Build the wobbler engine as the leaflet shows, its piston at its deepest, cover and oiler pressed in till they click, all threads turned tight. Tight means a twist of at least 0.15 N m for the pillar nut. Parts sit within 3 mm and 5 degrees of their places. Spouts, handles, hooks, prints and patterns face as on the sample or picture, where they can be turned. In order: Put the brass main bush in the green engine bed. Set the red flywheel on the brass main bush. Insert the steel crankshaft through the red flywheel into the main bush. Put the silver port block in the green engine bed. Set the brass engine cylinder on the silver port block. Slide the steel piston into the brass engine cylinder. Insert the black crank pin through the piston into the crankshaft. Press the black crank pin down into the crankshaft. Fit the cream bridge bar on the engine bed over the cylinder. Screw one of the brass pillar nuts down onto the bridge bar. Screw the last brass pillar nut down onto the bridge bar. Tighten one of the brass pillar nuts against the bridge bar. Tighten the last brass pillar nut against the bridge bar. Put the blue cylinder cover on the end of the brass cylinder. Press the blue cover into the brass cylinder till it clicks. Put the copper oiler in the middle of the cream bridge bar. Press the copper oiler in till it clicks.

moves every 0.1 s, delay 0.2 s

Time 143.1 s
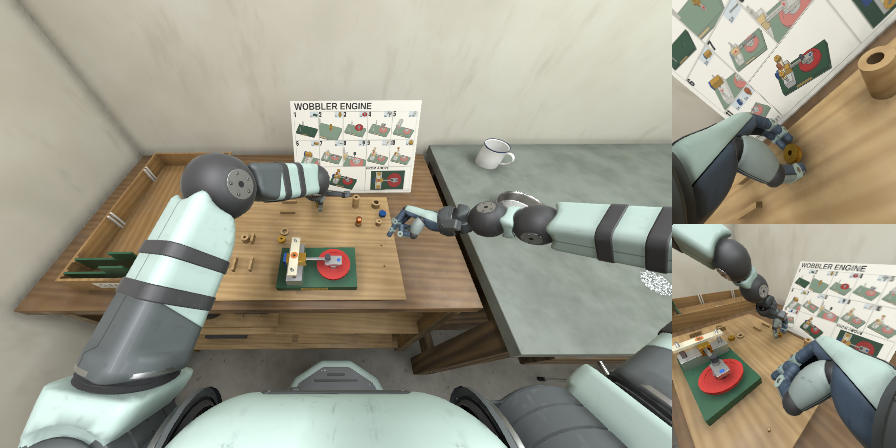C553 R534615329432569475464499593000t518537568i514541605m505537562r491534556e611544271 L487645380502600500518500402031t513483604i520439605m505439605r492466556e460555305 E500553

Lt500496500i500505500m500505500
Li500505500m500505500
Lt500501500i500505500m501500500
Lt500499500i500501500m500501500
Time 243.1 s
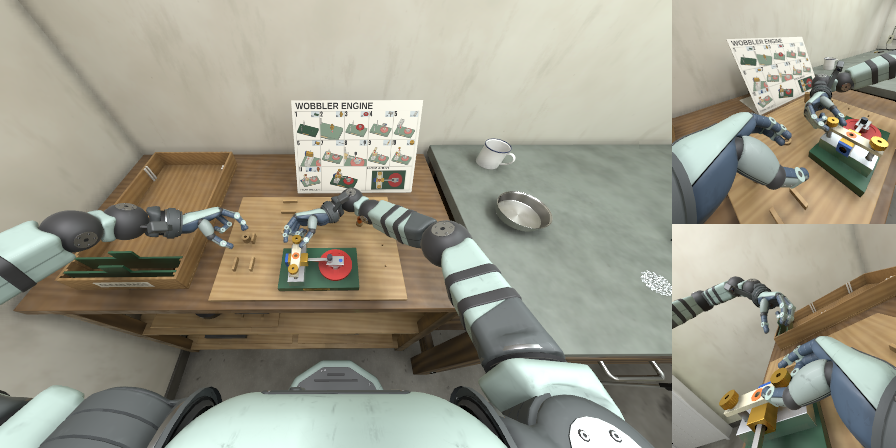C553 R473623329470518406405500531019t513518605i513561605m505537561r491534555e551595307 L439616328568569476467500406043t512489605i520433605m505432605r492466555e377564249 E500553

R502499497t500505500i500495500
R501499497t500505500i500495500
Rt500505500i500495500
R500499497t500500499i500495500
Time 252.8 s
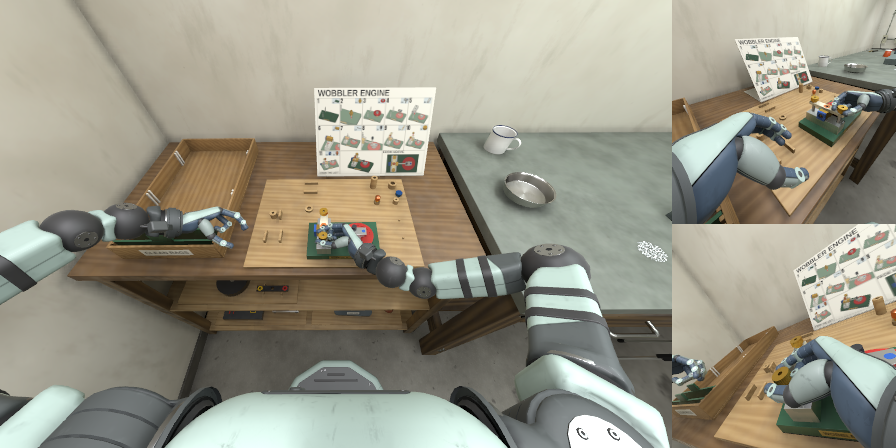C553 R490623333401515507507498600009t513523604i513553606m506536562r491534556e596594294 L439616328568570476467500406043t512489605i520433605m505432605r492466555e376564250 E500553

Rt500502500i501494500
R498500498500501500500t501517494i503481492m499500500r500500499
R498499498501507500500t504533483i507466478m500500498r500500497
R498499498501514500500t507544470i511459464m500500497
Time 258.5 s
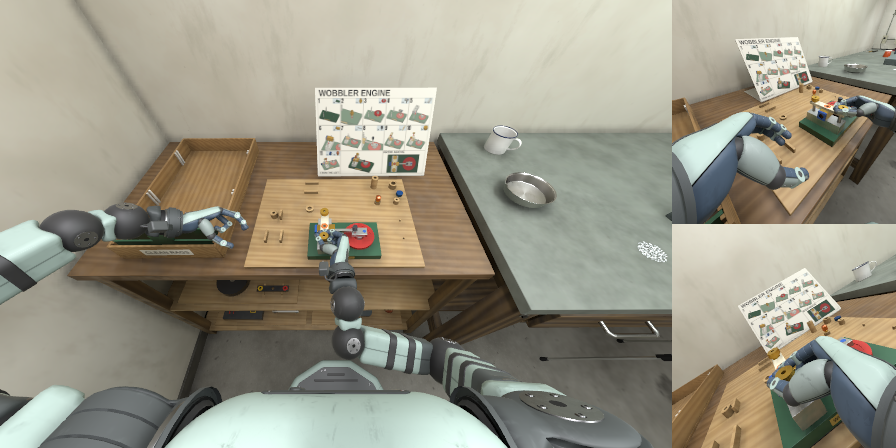C553 R490624336426515566566498575000t514530603i515540601m505540553r491535549e561644264 L439616328568569476467500406043t512489605i520433605m505432605r492466555e377564250 E500553

R503500497500501501500t500499500i500500501m500500501r500499501
Ri500500499
R503500496i500499499
R504499496t500501499
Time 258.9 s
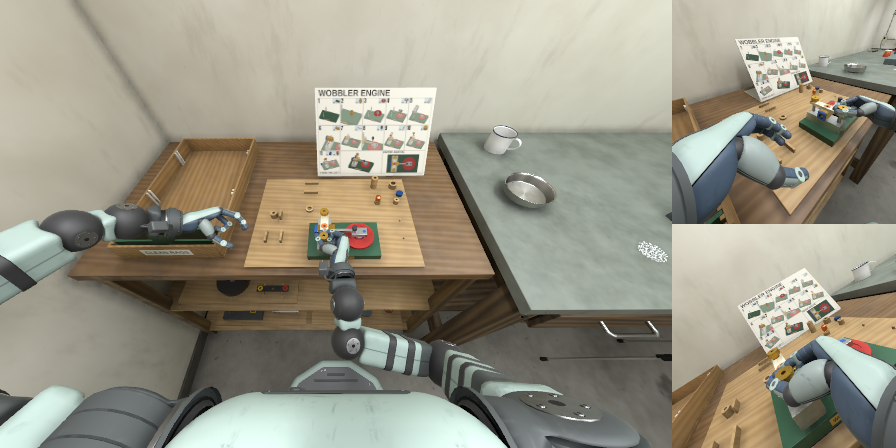C553 R490624335426515566566498575002t514527603i514542603m505541554r491535548e561644263 L439616328568569476467500406043t512489605i520433605m505432605r492466555e377564250 E500553

R504499496t500499500i500502500m500499501r500500501
R504499496t500494500i500509500r500500503
R504499496500498500500t499490501i500515501m500498503r500499504
R503498498501488500500t498489501i499516501m500497505r500499505e535491508
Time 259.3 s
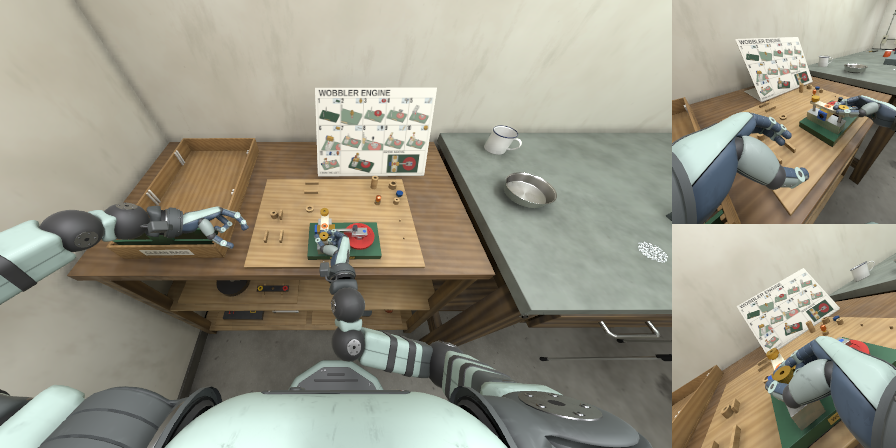C553 R491624335426515566567498575005t514526603i514545603m505540555r491535549e561645262 L439616328568569476467500406043t512489605i520433605m505432605r492466555e377564250 E500553

R501498501501477501500t499496501i499510501m500498503
R502499502500471501500t499500501i499503501m500499504
R503500501499469500500i499499501m500499503r500500501e574449525
R502501499499469499500t500502500
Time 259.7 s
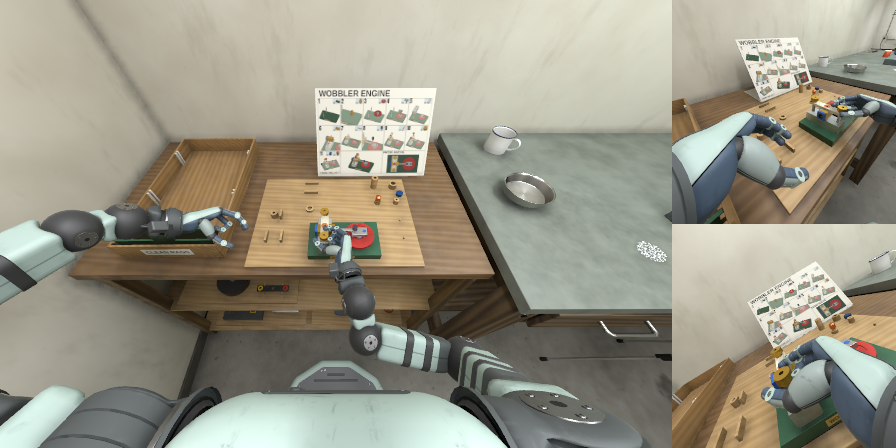C553 R491623335417514553553497585022t513516604i513562604m505537559r491533554e575640267 L439616328568569477467500406043t512489605i520433605m505432605r492466555e377564251 E500553

R501501498499471499500t500503500
R501501499498481500500t500506500i500496500
Rt500505500i500494500
R500500499t500505500i500494500
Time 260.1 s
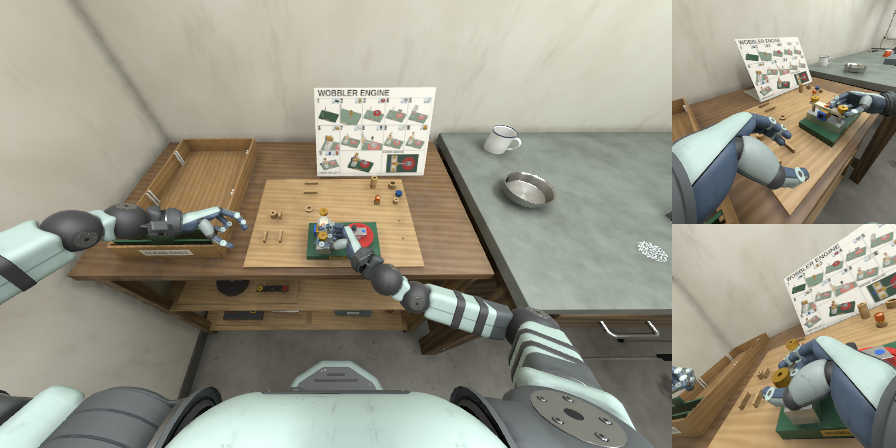C553 R490623333402515513513497599018t513518605i512561606m505536562r491533555e598620275 L438616328568570476467500406043t512489605i520433605m505432605r492466555e376564250 E500553

R500500499t500504500i500494500
Rt500504500i501494500
R499499499t500504500i501494500
Rt500499500i501494500
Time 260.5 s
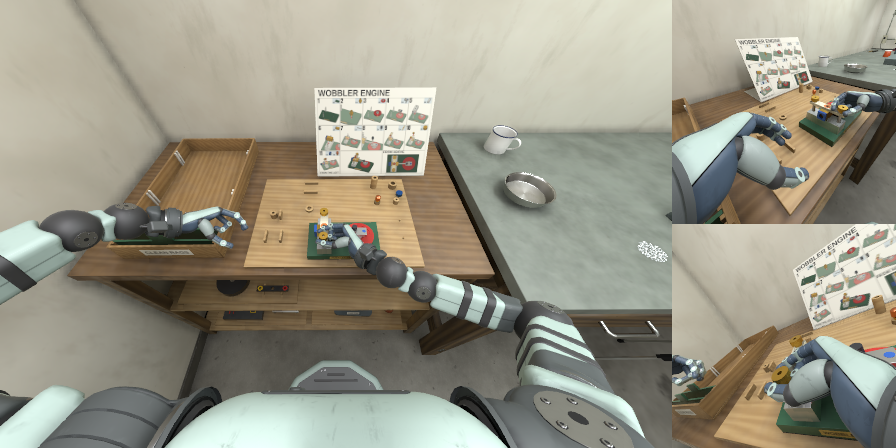C553 R490623333401515507507498600009t513524605i513555606m505536562r491533555e600618276 L439616328568569476467500406043t512489605i520433605m505432605r492466555e376564250 E500553

Ri501494500
R500499499t500502500i500496500
R500499499501502500500t502521493i503481491m500501500r500500499
R499499498501508500500t505537481i507466477m500500498r500500498
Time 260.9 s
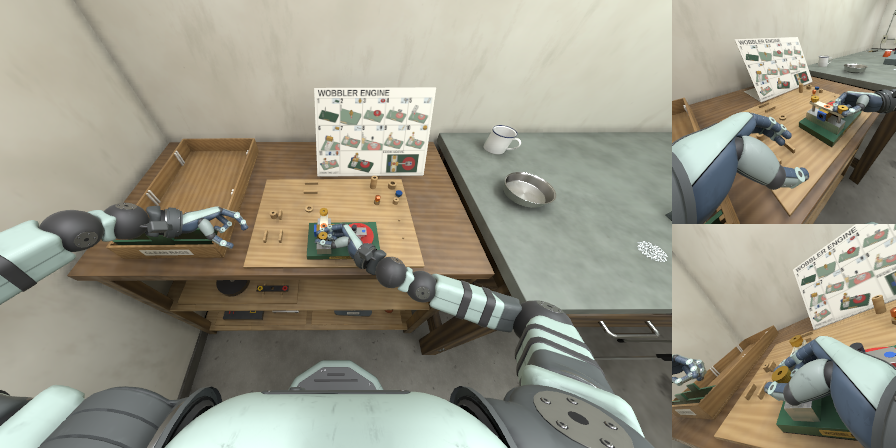C553 R490623333401515507507498600007t513524605i514549606m505536561r491533555e600618277 L439616328568570476467500406043t512489605i520433605m505432605r492466555e376564250 E500553

R499499498501514500500t506542475i509464472m500500497
R500499498500517500500t504536480i506471480m500500498r500500498
R500498498500518500500t505538477i507471479m500500498r500500498e473530489
R501498498501518500500t505541473i507469476m500500499r500500498
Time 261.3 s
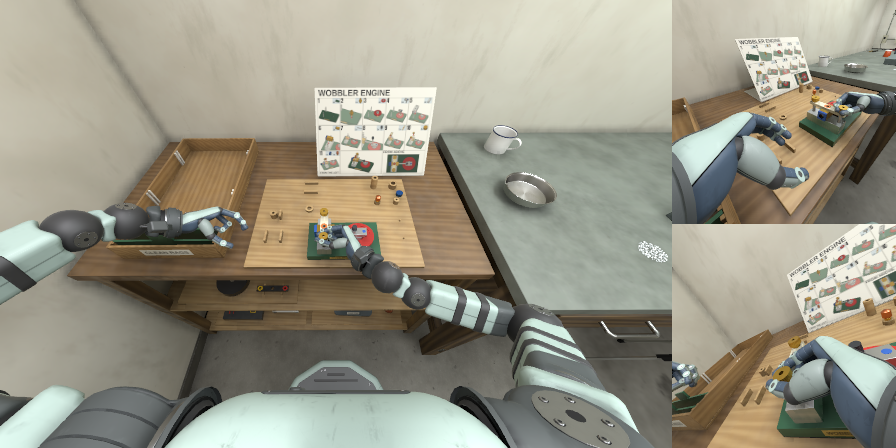C553 R489623333402516514514498599000t514528604i515542603m505538558r491533554e597622275 L439616328568569476467500406043t512489605i520433605m505432605r492466555e376564250 E500553

R501498499501519501500t506541471i508468473r500500498
R502498500500519501500m500499500r500500498
R502499499500519500500i508468474r500501498
R502499499500519500500t505540472i507469475m500498500r500501498e446523483
